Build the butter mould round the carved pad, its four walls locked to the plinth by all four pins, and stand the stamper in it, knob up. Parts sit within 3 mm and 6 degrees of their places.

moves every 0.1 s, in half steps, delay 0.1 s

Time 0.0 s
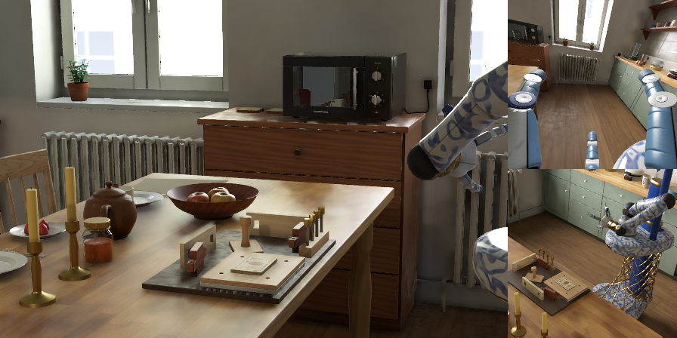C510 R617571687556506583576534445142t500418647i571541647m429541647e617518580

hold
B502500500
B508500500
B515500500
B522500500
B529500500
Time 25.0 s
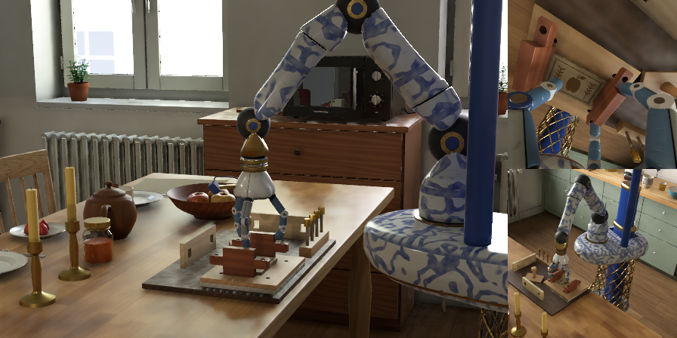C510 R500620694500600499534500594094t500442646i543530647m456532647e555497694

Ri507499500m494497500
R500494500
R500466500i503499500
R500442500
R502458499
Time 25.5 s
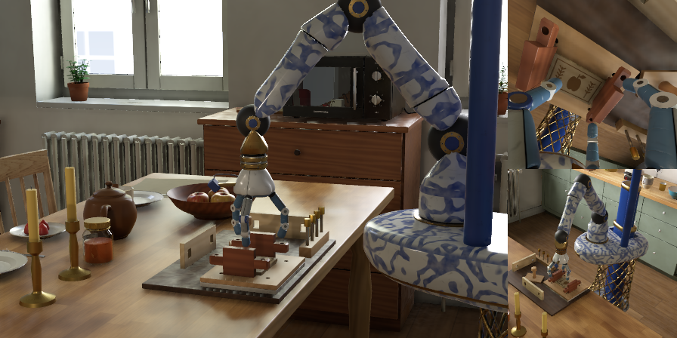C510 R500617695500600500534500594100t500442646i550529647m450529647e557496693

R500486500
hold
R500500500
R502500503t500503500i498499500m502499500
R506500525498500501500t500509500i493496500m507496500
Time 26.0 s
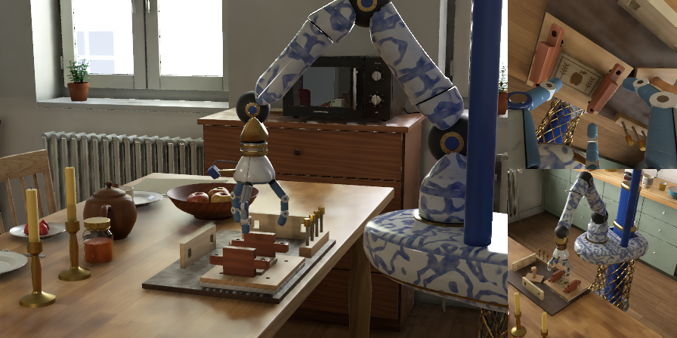C510 R500611695500600500534500594100t500442646i550529647m450529647e560493693

R510498550498500504500t500512500i490494500m510494500
R512498561496500505500i490494500m510494500
R512498561496502505500t500506500i490494500m510494500
R512498561496502505500t500507500i490494500m510494500
R512498561498500507500t500511500i490494500m510494500
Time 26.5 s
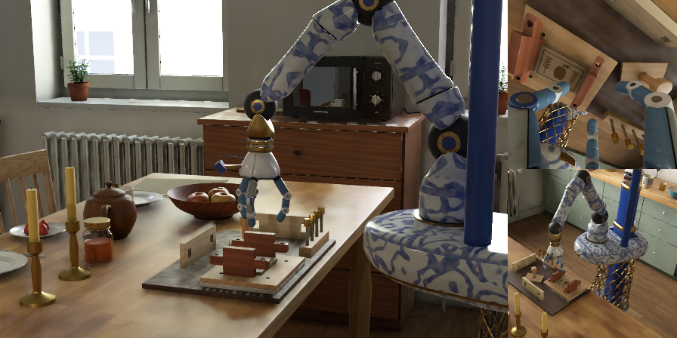C510 R502611707497600497534504594076t500454646i540523647m460523647e563493698

R512498561500500507500t500512500i489494500m511494500
R514498559502500509500t500512500i489494500m511494500
R514498559501500512500t500512500i490494500m510494500
R514500559502500513500t500504499i495497498m505497498
R512500561503500515500t500514495i483490492m517490492
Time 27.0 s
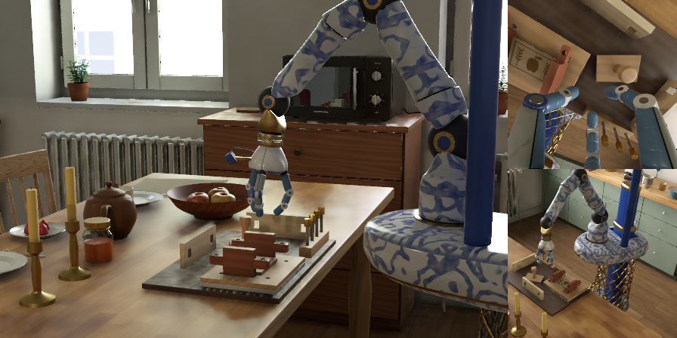C510 R506610723489599496534507594042t500470647i525514647m475514647e568492705

R512498561503500515500t500503500i498499500m502499500
R515498561505500516500t500507498i491495497m509495497
R514498559507500520500t500515494i483490491m517490491
R514498559508500521500t500499501i500500501m500500501
R515500558509500523500t500494503i509505504m491505504
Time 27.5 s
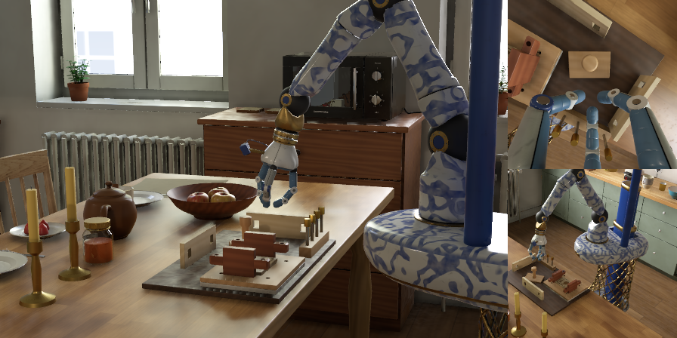C510 R509610740474596500532508594014t500482643i512507642m488507642e576492713

R515500561509500526500
R517500560509500526500
R514500559510500527500
R514502559511500529500i501501501m499501501
R515502561511500529500
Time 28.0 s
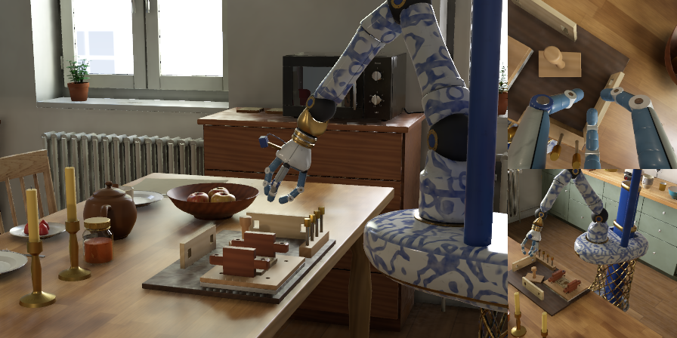C510 R512610757453588509530507595031t500476646i520511646m480511646e590494725

R513500555510500527500
R509498533507500520500
R503498510
hold
hold
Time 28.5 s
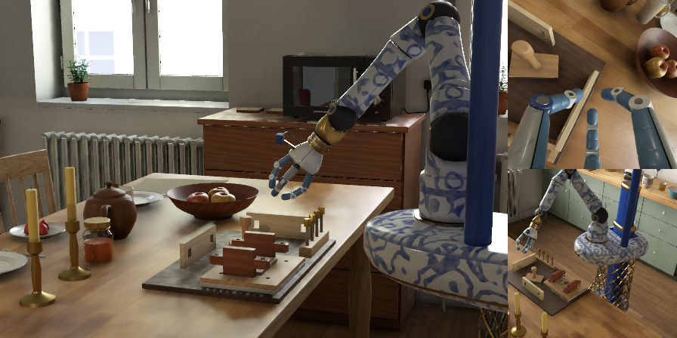C510 R515609768437576515529506595032t500476646i521512647m479512647e608504739

R500530500
R497562500500498500500
R496578501
R499578498
R500554497
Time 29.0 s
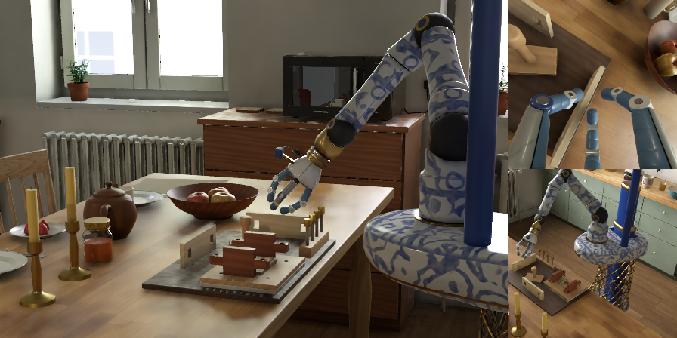C510 R514620768437576514528506596032t500476646i521512647m479512647e606512746

R502526499e491518512
R500508500e494502502
Re497500500
hold
hold
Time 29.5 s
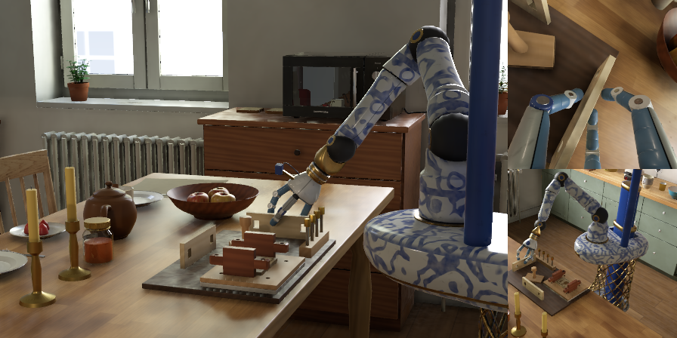C510 R514628768437576514528506596032t500476646i521512647m479512647e605518750

Rt500502500i497498500m503499500
Rt500508500i493496500m507496500
Rt500511500i489494500m511494500
Ri496497500m507496500
Rt500507497i490494495m510494495
Rt500517490i478486484m521487484
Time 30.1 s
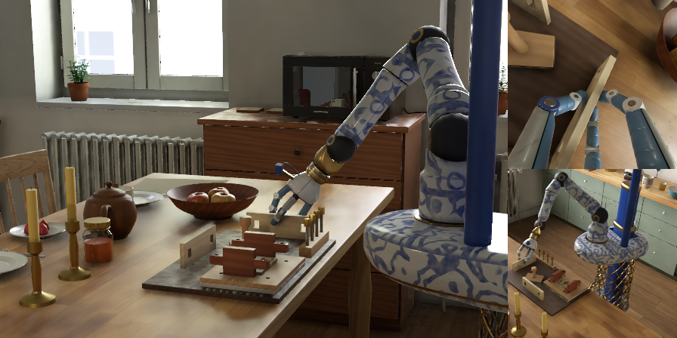C510 R514628768437576514528506596016t500483647i513509647m487508647e605518750

R500494500t500526481i468480471m530481472
R500466500t500527482m527482474
R500434500t500527482i475482475
R500420497t500526483m525482476
R498422494500496500500
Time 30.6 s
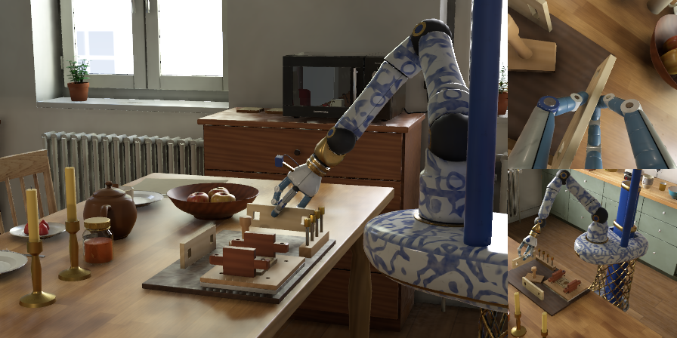C510 R514618768437576514529506596005t500485645i505507643m495507642e606509743

R488430477500486500500
R478444459500476500500
R473466446498466501500
R470486443498464501500
R469496441498462501500
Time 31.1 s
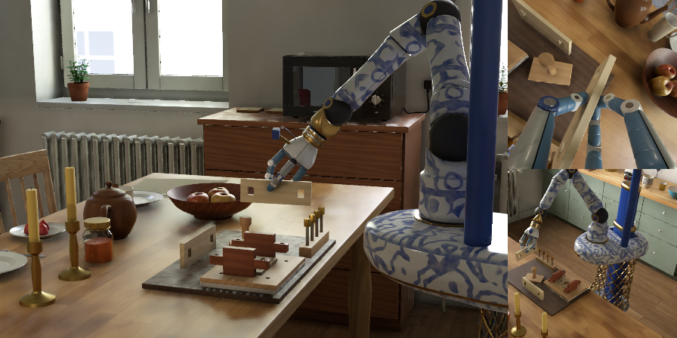C510 R510605759436576504512505599005t500485645i505507643m495507642e608503738

R468498439500462500500
R469498441500464500500
R469500438498462501500e483526525
R469500441498462501500e481528524
R468498439500464500500e473524520
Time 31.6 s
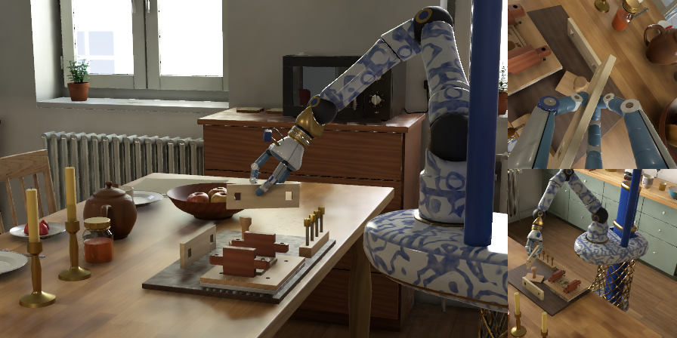C510 R501604740439576479473505596005t500485645i505507643m495507642e603509743

R468498439500464500500e467522516
R468498439500464500500
R468498439498464501500
R468498439498462501500
R469500441500464500500
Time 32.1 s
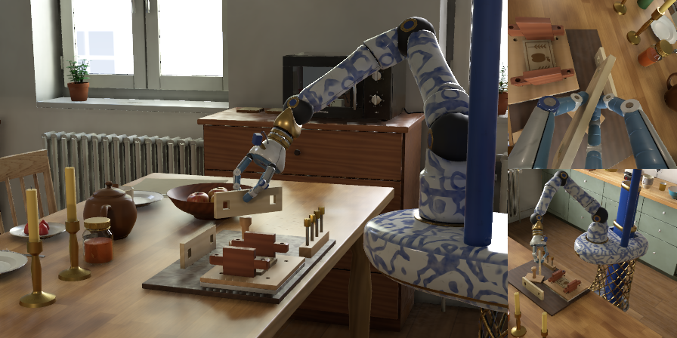C510 R493604724448576461445505583005t500485645i505507643m495507642e594514746

R468500439500464500500
R467498438500464500500
R468498439500464500500
R468498439500464500500
R468500439500464500500
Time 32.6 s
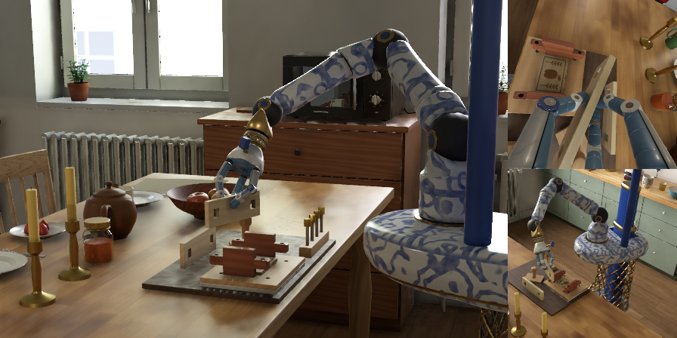C510 R483604705467577445418505557005t500485645i505507643m495507642e575522746

R469512438500464500500
R470526443500466500500e433550490
R478544459498476501500e446552495
R489560478498488501500e463544497
R497564492501496502500e477540502
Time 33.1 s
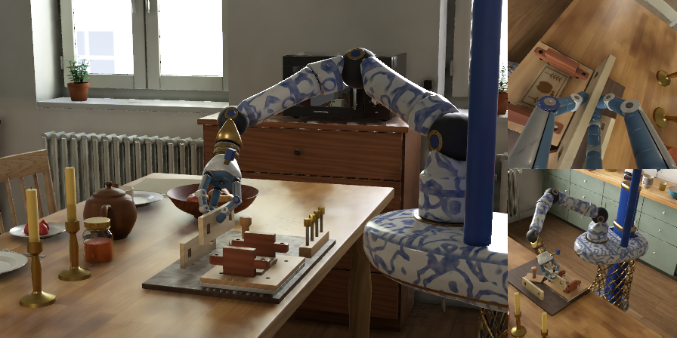C510 R476610692484576437405506532005t500485645i505507643m495507642e561532744

R499560498
R500536500
hold
hold
R501498502
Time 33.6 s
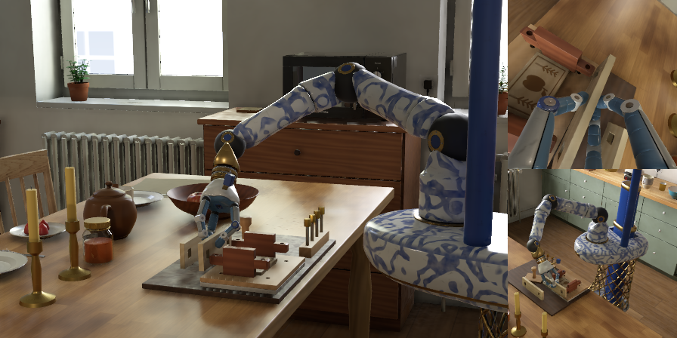C510 R476621691484576437405505530005t500485645i505507643m495507642e558539745

hold
hold
R505504496504504502500
R508508494508506504500
R506504495505504504500
R502500499
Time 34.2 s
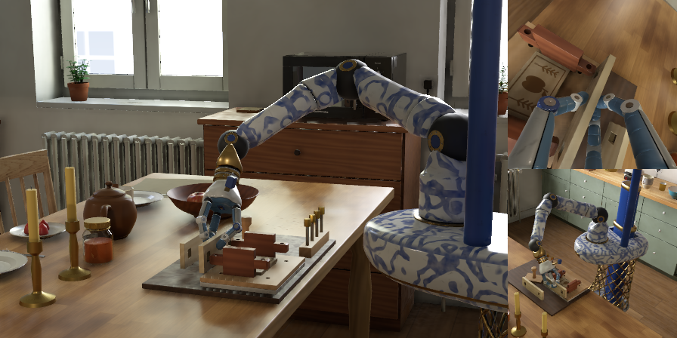C510 R477623690481578441406502533005t500485645i505507643m495507642e559536744

hold
hold
R503502498503500500500
R505504496
R506502495
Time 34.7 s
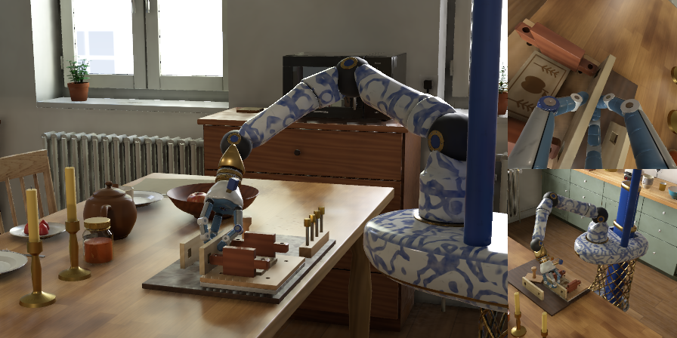C510 R477623690480579442406501533005t500485645i505507643m495507642e559536744

R508500497
R510500497
R512500496
R518500494
R524500492
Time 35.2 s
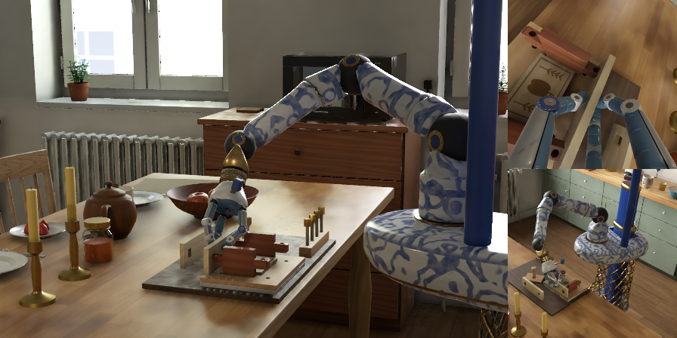C510 R480623689480579442406501533005t500485645i505507643m495507642e560534745

R528500491
R526500491
R520500493
R512500496
R510500497
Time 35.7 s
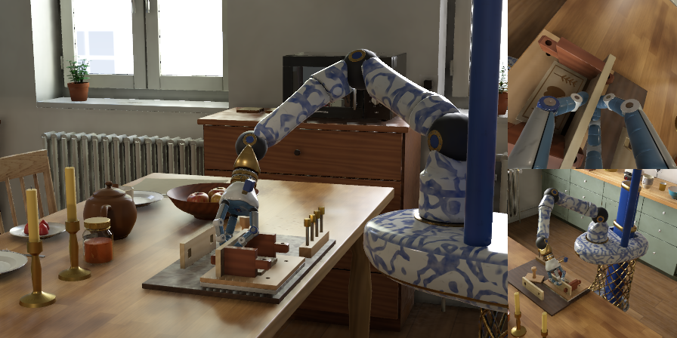C510 R486623687480579442406501533005t500485645i505507643m495507642e564531746

R509500496
hold
R502500499
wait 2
Rt500514493i486489490m514490490
Rt500501500i499500500m501500500
Rt500499500i501500500m499500500
Rt500498500i501501500m499501500
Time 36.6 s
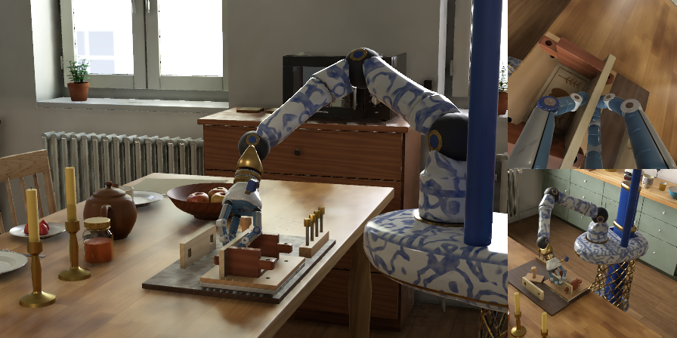C510 R488623686480579442406501533008t500484646i506508644m494508643e565531746

Rt500498499i501500499m499500499
Rt500498499i502501499m498501499
hold
Rt500499500i501500500
R500482500t500501500
